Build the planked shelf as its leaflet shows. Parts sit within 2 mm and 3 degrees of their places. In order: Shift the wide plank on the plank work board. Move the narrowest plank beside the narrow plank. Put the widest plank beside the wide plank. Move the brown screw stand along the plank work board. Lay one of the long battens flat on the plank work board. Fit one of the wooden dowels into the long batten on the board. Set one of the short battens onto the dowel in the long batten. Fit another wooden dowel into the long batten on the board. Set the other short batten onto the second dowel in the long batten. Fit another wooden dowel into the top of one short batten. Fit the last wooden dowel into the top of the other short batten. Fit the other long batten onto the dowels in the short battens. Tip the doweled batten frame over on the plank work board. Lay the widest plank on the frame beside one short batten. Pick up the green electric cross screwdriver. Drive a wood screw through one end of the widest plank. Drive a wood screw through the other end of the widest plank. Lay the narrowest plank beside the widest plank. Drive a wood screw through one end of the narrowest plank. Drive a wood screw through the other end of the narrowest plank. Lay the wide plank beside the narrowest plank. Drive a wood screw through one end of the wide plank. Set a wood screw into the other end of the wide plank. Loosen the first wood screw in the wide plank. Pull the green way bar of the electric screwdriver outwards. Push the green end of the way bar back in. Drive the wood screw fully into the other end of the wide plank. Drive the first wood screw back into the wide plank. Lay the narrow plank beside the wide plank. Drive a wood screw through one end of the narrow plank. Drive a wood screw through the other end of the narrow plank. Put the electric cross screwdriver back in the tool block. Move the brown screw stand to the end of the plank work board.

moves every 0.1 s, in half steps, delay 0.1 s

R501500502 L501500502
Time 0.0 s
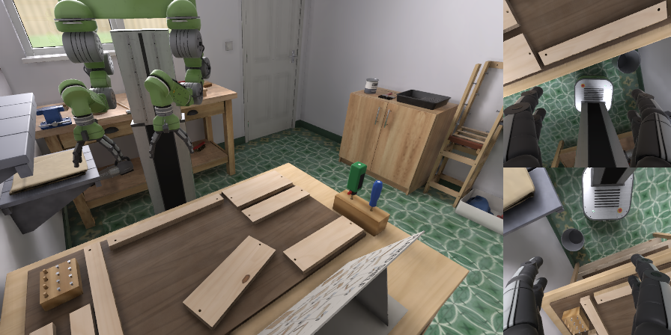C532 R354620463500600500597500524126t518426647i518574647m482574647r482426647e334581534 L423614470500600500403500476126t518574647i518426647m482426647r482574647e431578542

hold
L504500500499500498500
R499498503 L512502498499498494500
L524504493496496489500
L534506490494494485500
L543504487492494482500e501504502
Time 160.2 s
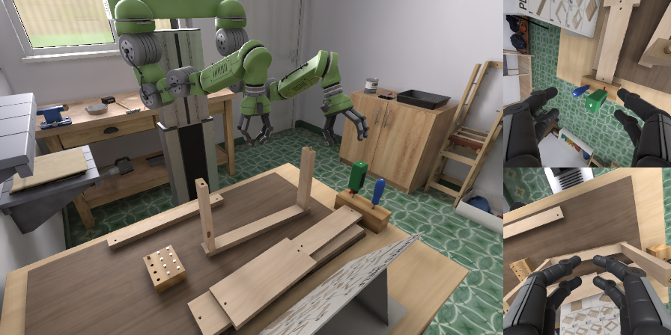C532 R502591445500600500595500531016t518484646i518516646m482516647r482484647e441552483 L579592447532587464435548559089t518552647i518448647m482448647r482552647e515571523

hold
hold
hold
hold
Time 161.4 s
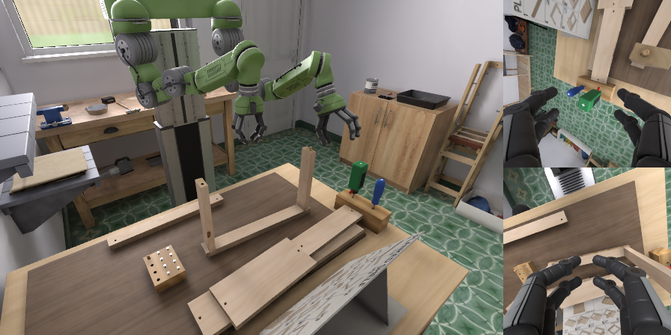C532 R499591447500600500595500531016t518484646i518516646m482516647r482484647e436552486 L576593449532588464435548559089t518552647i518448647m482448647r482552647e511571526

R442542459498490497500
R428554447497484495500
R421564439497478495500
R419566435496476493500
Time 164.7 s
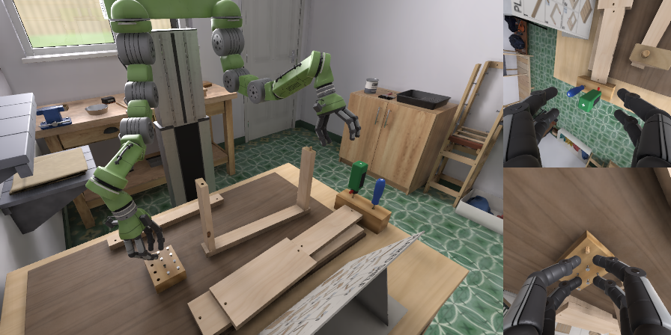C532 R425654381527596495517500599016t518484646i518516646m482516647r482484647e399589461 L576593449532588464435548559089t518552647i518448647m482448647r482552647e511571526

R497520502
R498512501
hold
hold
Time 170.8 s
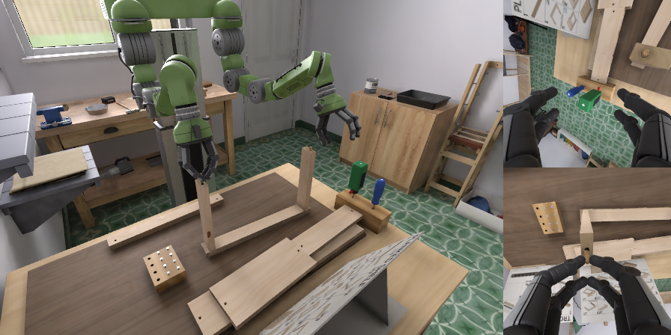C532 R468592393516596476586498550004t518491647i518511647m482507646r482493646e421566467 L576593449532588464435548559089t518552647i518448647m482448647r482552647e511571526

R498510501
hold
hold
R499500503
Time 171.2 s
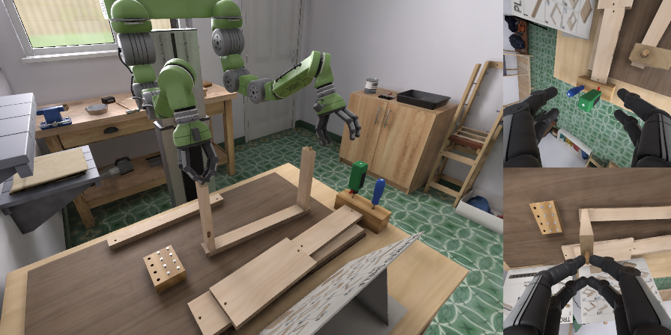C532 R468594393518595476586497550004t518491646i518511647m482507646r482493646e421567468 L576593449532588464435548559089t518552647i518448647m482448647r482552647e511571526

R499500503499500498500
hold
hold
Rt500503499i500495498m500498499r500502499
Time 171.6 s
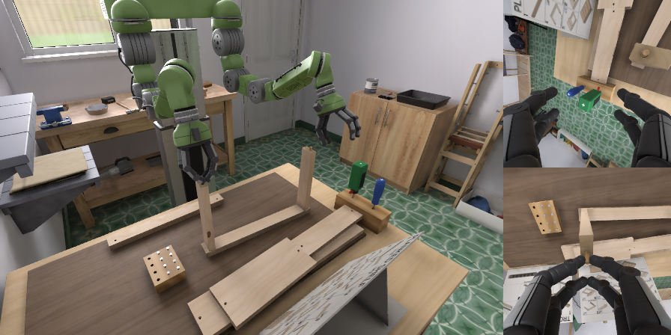C532 R468594393518595476586496550004t518491646i518511647m482507646r482493646e420568468 L576593449532588464435548559089t518552647i518448647m482448647r482552647e511571526

Rt500501500i500498500m500499500r500501500
Rt500499500i500501500m500501500r500499500
Rt500499500m500501500r500499500
Rt500498500i500502500m500502500r500498500
Rt500498500i500503500m500503500r500497500
Rt500495500i500506500m500507500r500493500
Rt500490500i500510500m500512500r500488500
Rt500485499i500514499m500517500r500483500
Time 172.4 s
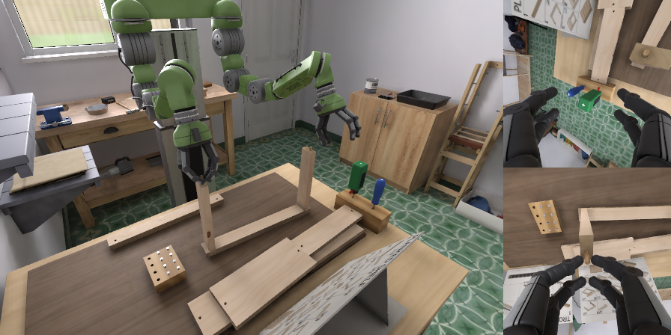C532 R468594393518595476586496550012t518487647i518515647m482511646r482489646e420568468 L576593449532588464435548559089t518552647i518448647m482448647r482552647e511571526

Rt500483499i500517499m500519500r500481500
Rt500483500i500518500m500519500r500481500
Rt500487500m500514500r500486500
Rm500509500
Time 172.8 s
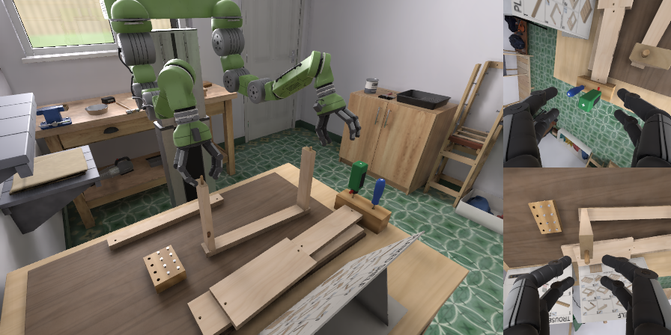C532 R468594393518595476586496550050t518467646i518533646m482531646r482469646e420568468 L576593449532588464435548559089t518552647i518448647m482448647r482552647e511571526

Rt500497500r500496500
hold
hold
R498498504501500502500
R498500504506500506500
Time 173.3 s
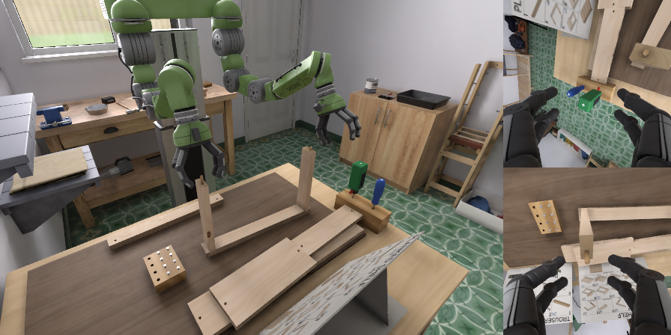C532 R468594393518595476586496550064t518460646i518540647m482540646r482461646e420568468 L576593449532588464435548559089t518552647i518448647m482448647r482552647e511571526

R497500506512500509500
R495500507516500512500
R496498509520500514500
R496500509521500516500
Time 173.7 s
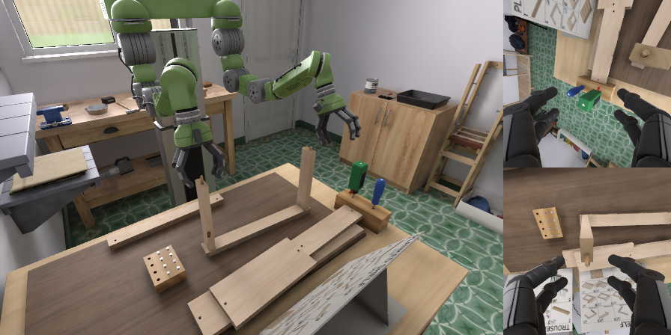C532 R468595394513598483586498550064t518460646i518540647m482540646r482461646e422564466 L576593449532588464435548559089t518552647i518448647m482448647r482552647e511571526

R496500509521500516500
R496502509517500513500
R495502507513500511500
R496520505507500505500
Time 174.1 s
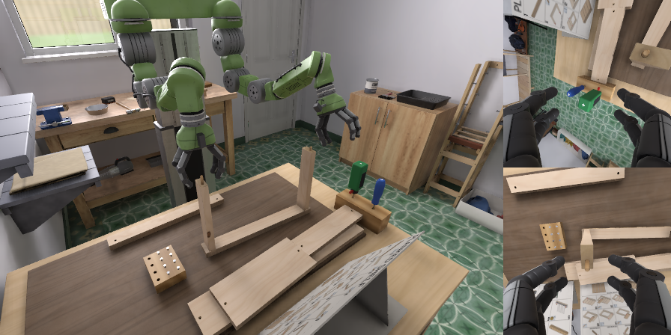C532 R467595395502600496587500550064t518460646i518540647m482540646r482461646e426555461 L576593449532588464435548559089t518552647i518448647m482448647r482552647e511571526

R498540504
R498560504
R498570504
R497576502
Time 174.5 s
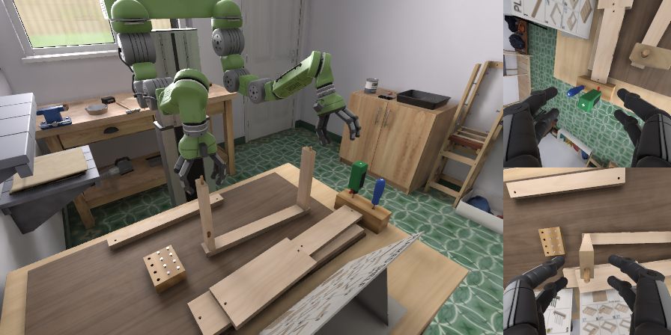C532 R467602396500600500587500550064t518460646i518540647m482540646r482461646e426557460 L576593449532588464435548559089t518552647i518448647m482448647r482552647e511571526

R498574501
R498562501e500544500 Le502496496
R498550504
R496538505
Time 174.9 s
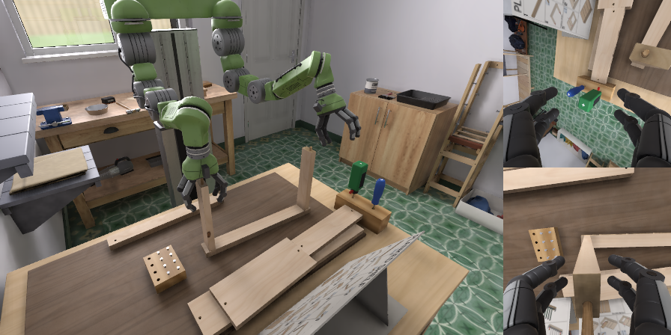C532 R467617396500600500587500550064t518460646i518540647m482540646r482461646e426566461 L576593449532588464435548559089t518552647i518448647m482448647r482552647e511571526

R497532506
R497538506
R496544505
R496550505
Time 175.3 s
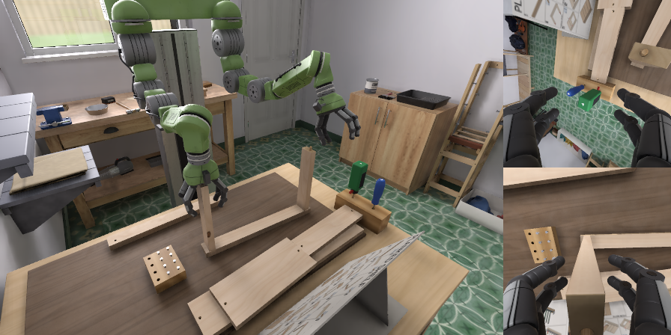C532 R467621396501600499587500550064t518460646i518540647m482540646r482461646e426569461 L576592450532587463435548559089t518552647i518448647m482448647r482552647e511571526

R494554506
R493552508
hold
hold
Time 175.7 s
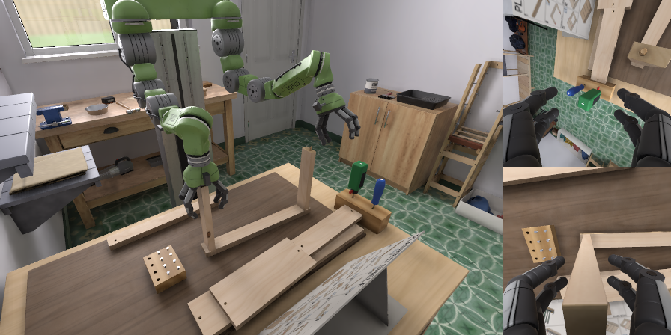C532 R467622396501600498587500550064t518460646i518540647m482540646r482461646e426570461 L576592450532587463435548559089t518552647i518448647m482448647r482552647e511571525

hold
R493528508
R493500508
R496456505
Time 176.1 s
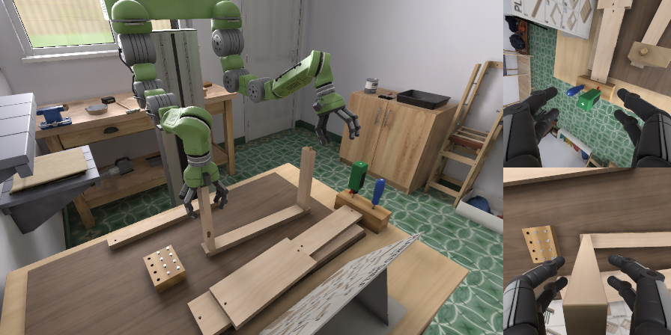C532 R467622396501600499587500550064t518460646i518540647m482540646r482461646e426570461 L576593450532587463435548559089t518552647i518448647m482448647r482552647e511571525

R497410502
R498374504
R496370509498502501500
R494382517497512502500
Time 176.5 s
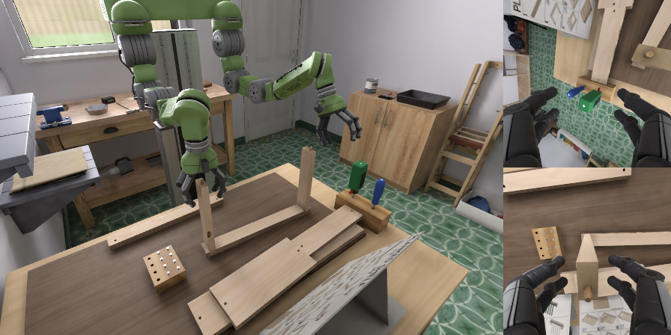C532 R467608396500600500587500550064t518460646i518540647m482540646r482461646e426562461 L576593449532588464435548559089t518552647i518448647m482448647r482552647e511571526

R492408530492526502500
R485464555484540504500
R477514577476548507500
R469552591473554506500
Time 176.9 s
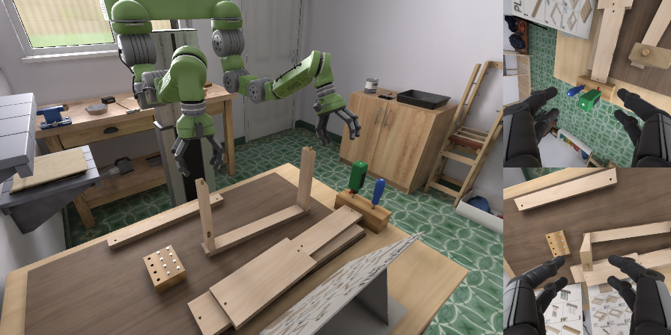C532 R465590401498600493594504535064t518460646i518540647m482540646r482460646e425552467 L576593449532588464435548559089t518552647i518448647m482448647r482552647e511571526

R464570594471558502500
R460588587477560497500
R459600574484560493500
R459606558493560488500
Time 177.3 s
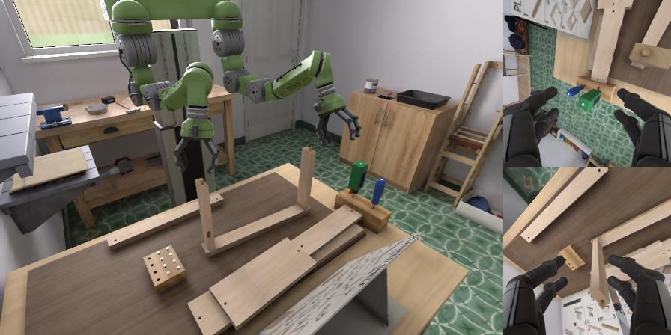C532 R458603419491597477600508495064t518460646i518540647m482540646r482460646e415567488 L576593450532588464435548559089t518552647i518448647m482448647r482552647e511571526

R457612545501558486500
R456614539509556483500
R453614538515554482500
R453610538518552483500
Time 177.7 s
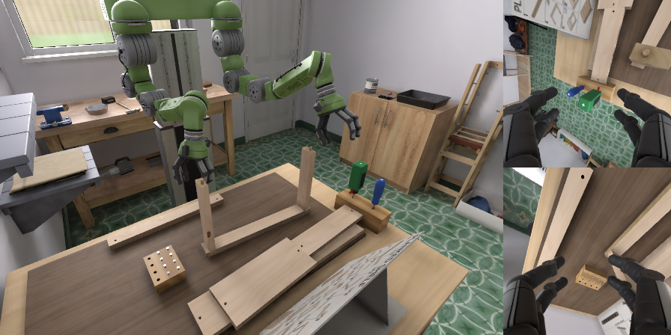C532 R450625429491597480589499455064t518460646i518540647m482540646r482460646e405576499 L576593449532588464435548559089t518552647i518448647m482448647r482552647e511571525

R451608539521550484500
R455600542518542487500
R458588540516534491500
R468570537509526495500
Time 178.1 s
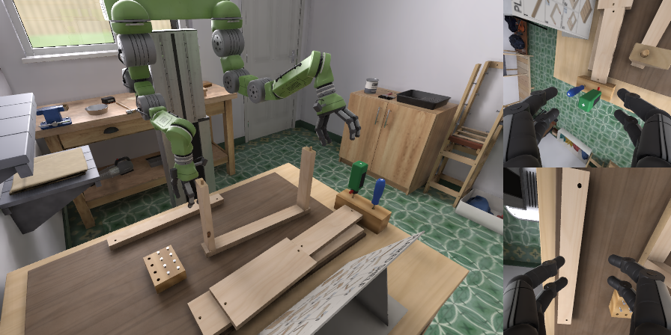C532 R441648437497600495568498427064t518460646i518540647m482540646r482460646e399581504 L576593449532588464435548559089t518552647i518448647m482448647r482552647e511571526

R476552530505518497500
R484530521502510499500
hold
hold
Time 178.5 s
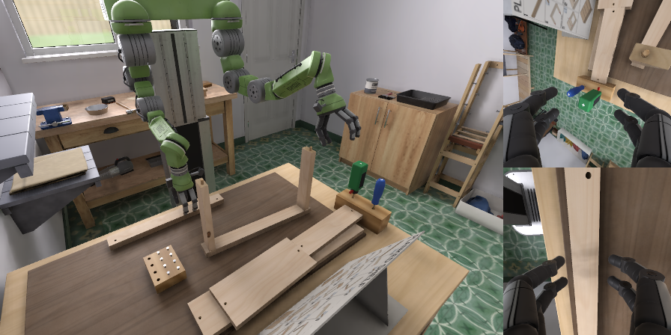C532 R436659443500600500557500418064t518460646i518540647m482540646r482460646e396584508 L576593449532588464435548559089t518552647i518448647m482448647r482552647e511571526

hold
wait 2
R500500500
hold
hold
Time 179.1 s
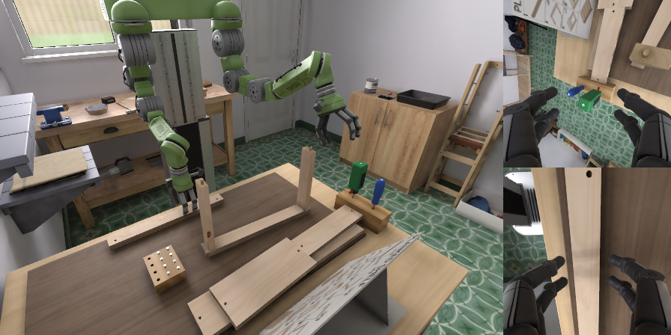C532 R436659443500600500557500418064t518460646i518540647m482540646r482460646e396584508 L576593449532588464435548559089t518552647i518448647m482448647r482552647e511571526

hold
R498516504
R499534505
R499540505
R499534503499500498500
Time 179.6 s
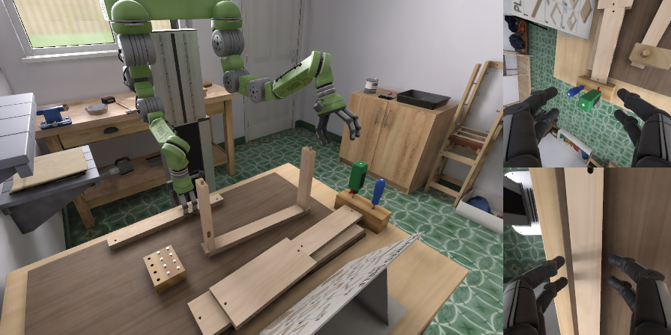C532 R436663444499600500557501418064t518460646i518540647m482540646r482460646e396585508 L576593449532588464435548559089t518552647i518448647m482448647r482552647e511571526

R498520501
R498508501
hold
hold
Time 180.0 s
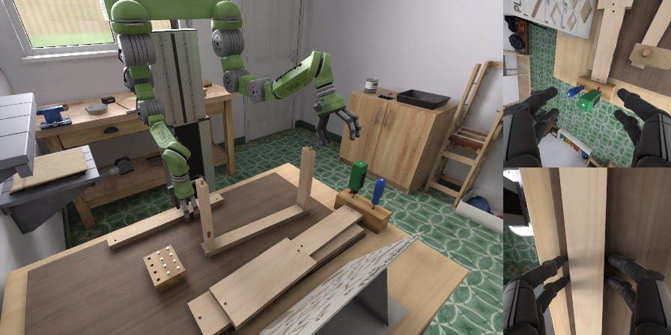C532 R436668444500600500557500418064t518460646i518540647m482540646r482460646e396587508 L576593449532588464435548559089t518552647i518448647m482448647r482552647e511571526

Rt500503500i500497500m500497500r500503500
Rt500505500i500495500m500495500r500505500
Rt500505500i500495500m500495500
Rt500505500i500495500m500495500r500505500
Rt500505500i500495500m500495500r500505500
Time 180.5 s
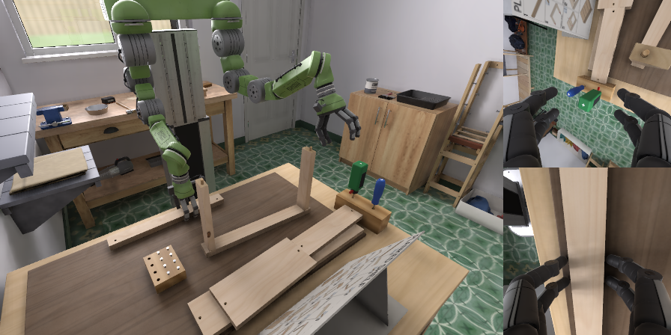C532 R436668444500600500557500418056t518464647i518536647m482536646r482464646e396587508 L576593449532588464435548559089t518552647i518448647m482448647r482552647e511571526

Rt500505500i500495500m500495500r500505500
Rt500505500i500495500m500495500r500505500
Rt500505500i500494500m500495500r500505500
Rt500508498i500488497m500489498r500511498
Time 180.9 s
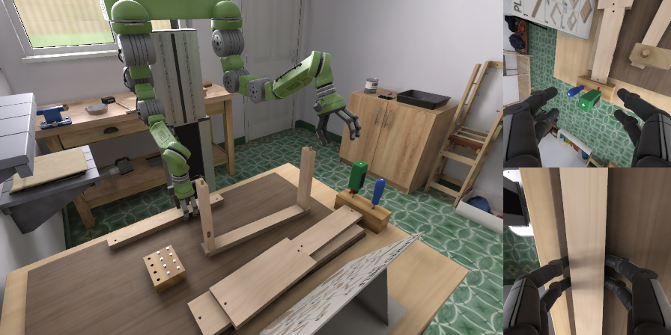C532 R436668444500600500557500418045t518470647i518531647m482531647r482470647e396587508 L576593449532588464435548559089t518552647i518448647m482448647r482552647e511571526

Rt500525491i500464485m500465486r500535486
Rt500539481i500446468m500447469r500553469
Rt500543476i500442461m500443462r500557462
hold
Rr500555463
Rm500443462
hold
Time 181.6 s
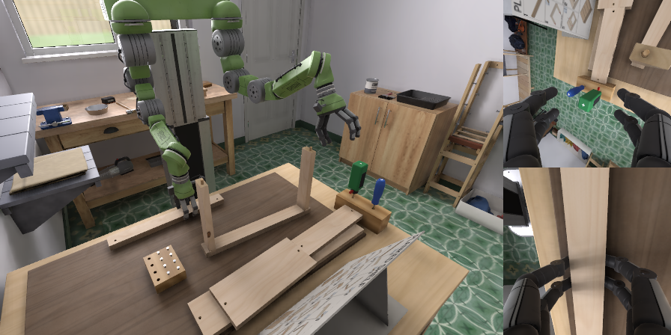C532 R436668444500600500557500418040t518473645i518529646m482529646r482473646e396587508 L576593449532588464435548559089t518552647i518448647m482448647r482552647e511571526

hold
R498474501 Lt500494500i500505500m500505500r500495500
R499446503 Lt500489500i500511500m500511500r500489500
R509416511e494484510 Lt500495500i500508500m500508500r500492500
R520400523e494494510 Lt500481497i500529496m500529496r500471496e501500497
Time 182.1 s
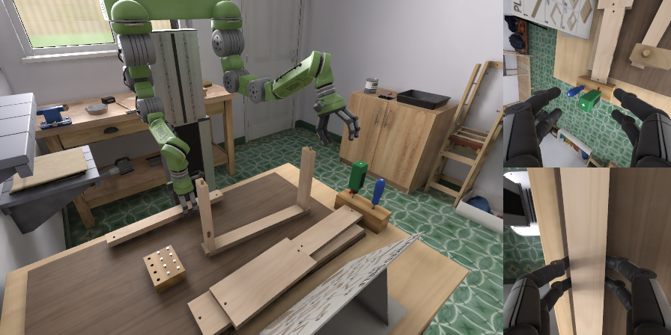C532 R436661444500600500557500418040t518473645i518529646m482529646r482473646e396585509 L576593449532588464435548559074t518545647i518455647m482454647r482545647e511571526

R538398538504498495500 Lt500502500i500502500m500502500r500498500
R553406553512498489500 Lt500503500i500497500m500497500r500503500
R567418561518498483500 Lt500501501i500494501m500494501r500506501
R573422560521498476500 L497498502t500499500i500496500m500496500r500504500
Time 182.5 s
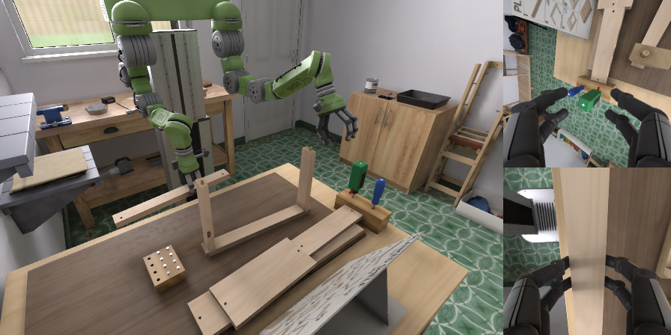C532 R445642452506600504558500418040t518473645i518529646m482529646r482473646e394582511 L576593449532588464435548559065t518543647i518462646m482461646r482538646e511571525

R580428556524498473500 L479496500496506505500
R585430553525498472500 L459492500489512513500
R589430546526498469500 L446486498482522524500
R591426538529498465500 L441478497475530533500
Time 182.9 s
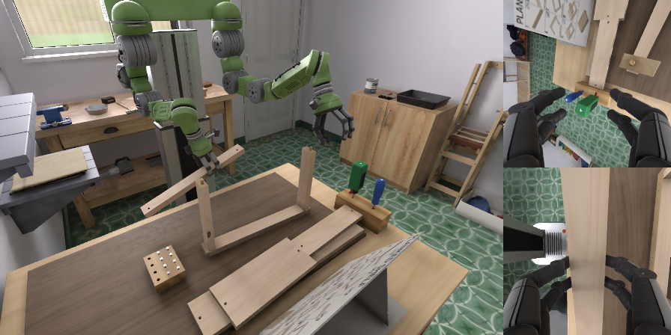C532 R462627464524595520559502419040t518473645i518529646m482529646r482473646e396579509 L571592449525587458435547560065t518541647i518460646m482459646r482540646e510572527

R593426525529498463500 L436478497471536537500
R596424515531498462500 L432482502468538541500
R592422500531496457500 L424490509466540542500
R590420488530494451500 L416496514465540540500
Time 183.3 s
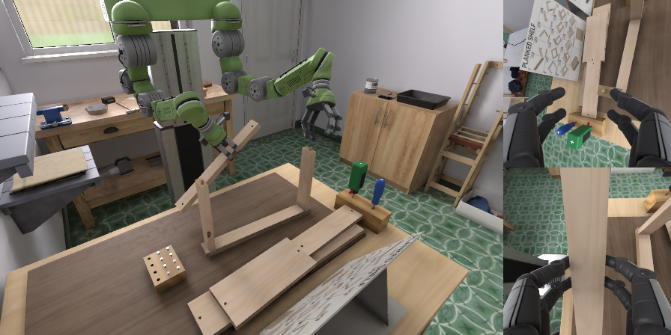C532 R482613469546580539561503421040t518473645i518529646m482529646r482473646e402578503 L557588448490579439439544566066t518541647i518459646m482459646r482541646e512572533

R582420474528492445500 L409504517465538540500
R571420464527492439500 L405508519464538541500
R554426453525494435500 L405512519464538541500
R537434447521496433500 L410512517461538541500
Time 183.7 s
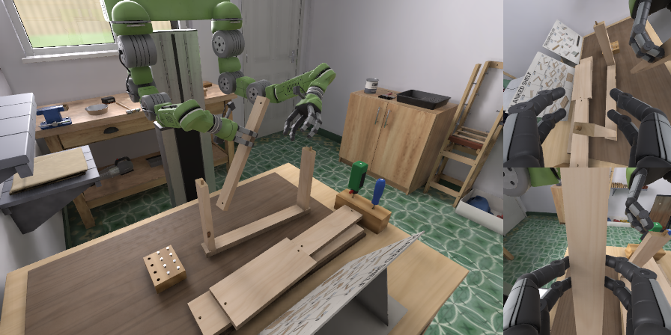C532 R498596463568548555565493425040t518473645i518529646m482529646r482473646e409577492 L538588451454555430445544571066t518541647i518459646m482459646r482541646e509577540

R507444443514498432500 L415512509461536541500
R479452447504500434500 L421512503464534541500
R455456466490502441500 L426508499466530538500
R446454487479502452500 L435502498472526532500
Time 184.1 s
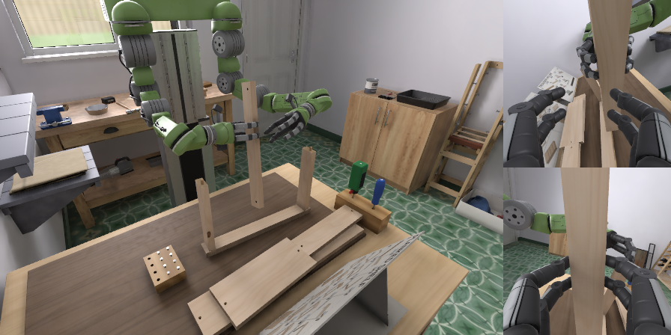C532 R499584453580509559559469425040t518473645i518529646m482529646r482473646e411580483 L521590452427520435449548572066t518541647i518459646m482459646r482541646e507583543

R469454502480502470500 L442498499479518524500
R498456508488500484500 L453498502487512517500
R509472508 L471500502
R506488503499500498500t500541478
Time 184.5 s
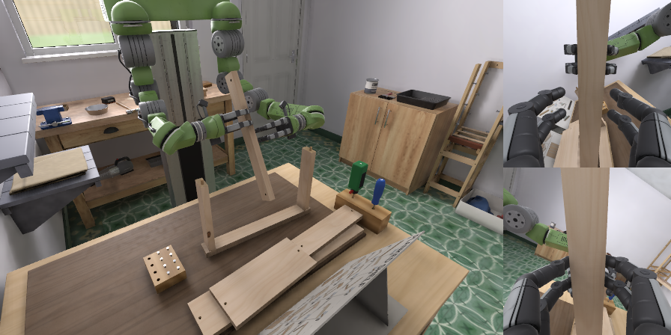C532 R494576452582500558550451429040t518473645i518529646m482529646r482473646e408582485 L509590452418500442450550571066t518541647i518459646m482459646r482541646e504586541

R501498502
hold
Re502488499 L494498501e501488497
L482498492
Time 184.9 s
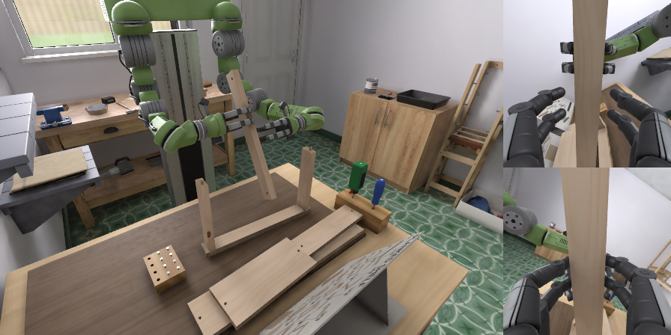C532 R495575452582500558550451429040t518473645i518529646m482529646r482473646e408581485 L509590452418500442450549571066t518541647i518459646m482459646r482541646e504586541

L467498482
L462500478
L467498478
L479498487
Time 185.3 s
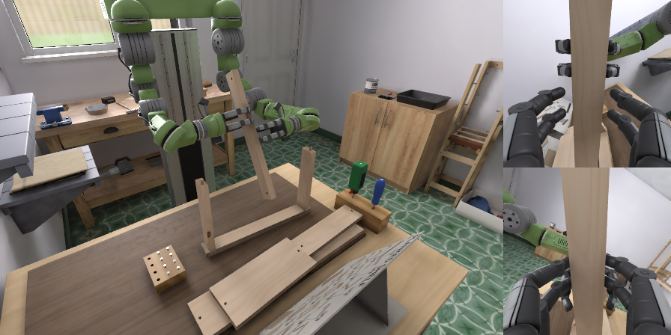C532 R495575452582500558550451429040t518473645i518529646m482529646r482473646e408580485 L504590448418500442450550571066t518541647i518459646m482459646r482541646e502586541

hold
hold
hold
hold
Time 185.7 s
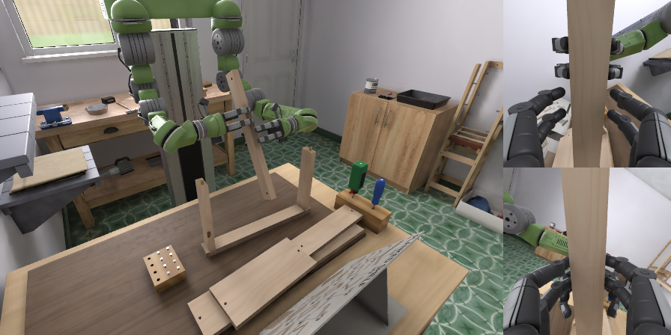C532 R495575452582500558550451429040t518473645i518529646m482529646r482473646e408580485 L502590447418500442450549571066t518541647i518459646m482459646r482541646e501586540

hold
L499498503
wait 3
Lt500495500i500505500m500505500r500495500
hold
Lt500495500i500505500m500505500r500495500
Lt500495500i500505500m500505500r500495500
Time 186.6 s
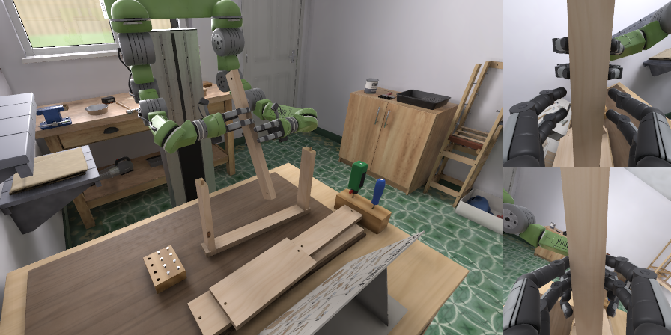C532 R495575452582500558550451429040t518473645i518529646m482529646r482473646e408580485 L502589447418500442450549571059t518537647i518463646m482462646r482538646e501586540

Lt500495500i500505500m500505500r500495500
Lt500495500i500505500m500505500r500495500
Lt500495500i500505500m500505500r500495500
Lt500500499i500505500m500505500r500495500
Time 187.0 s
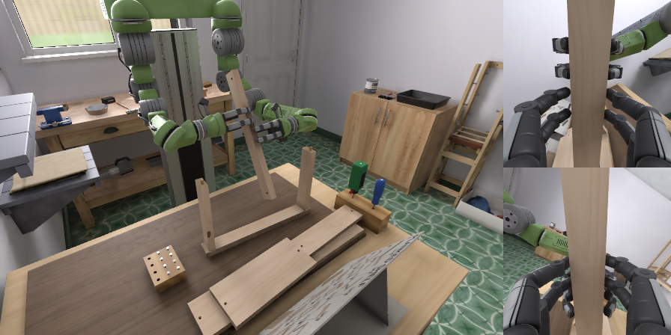C532 R495575452582500558550451429040t518473645i518529646m482529646r482473646e408580485 L502590447418500442450549571048t518532647i518468646m482468647r482532646e501586540

Lt500501500i500500501m500505500r500501500
Lt500482495i500523493m500523493r500476493
Lt500464486i500545478m500544479r500454478
Lt500454475i500556461m500556462r500441461
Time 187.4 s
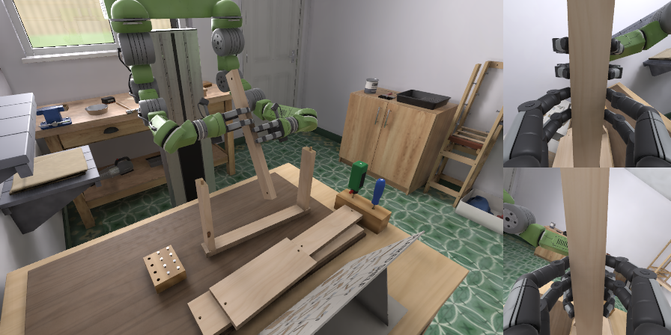C532 R495575452582500558550451429040t518473645i518529646m482529646r482473646e408580485 L502590447418500442450549571042t518530646i518472646m482472646r482530646e501586540

Li500556462
Lt500457476r500444462
L499498503m500556462r500444463
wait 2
Rt500522492i500465486m500465486r500533487
Rt500499500i500499500m500499500r500501500
Ri500501500m500501500r500499500
Rt500499500i500501500m500501500r500499500
Rt500499500i500501500m500501500r500499500
Rt500498500i500501500m500501500r500499500
Rt500491500i500508500m500508500r500490500
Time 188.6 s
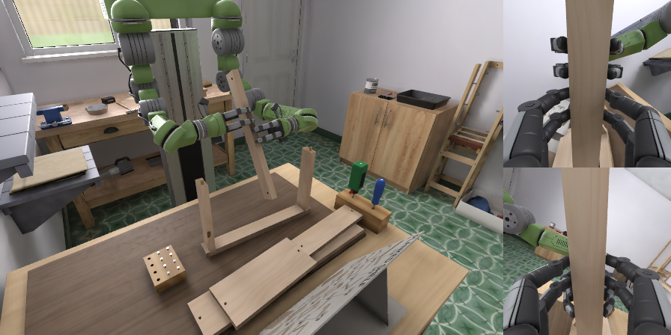C532 R495575452582500558550451429047t518470646i518533647m482533646r482470646e408580485 L502590447418500442450550571040t518528646i518472646m482472646r482528646e501586540

Rt500490501i500510500m500510500r500489500
Ri500507500m500507500
Rr500496500
hold
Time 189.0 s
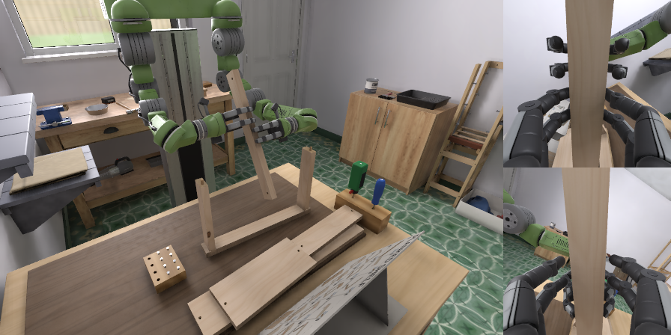C532 R495575452582500558550451429065t518460647i518541647m482541646r482459646e408580485 L502590447418500442450549571040t518528646i518472646m482472646r482528646e501586540

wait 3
R491498496
R475500484
R456500472
R442498462
